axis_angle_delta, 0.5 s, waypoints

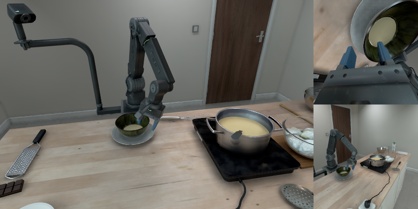R 320 27 80, -15 -25 -96, -48 -83 29, 57. Camera 1042 -46 546, -88 14 -46, 17 99 -2

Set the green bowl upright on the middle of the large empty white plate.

position: 0.3 0.7 8.1; rotation: 0.58 0.66 0.48 0.1; gripper: 9.4
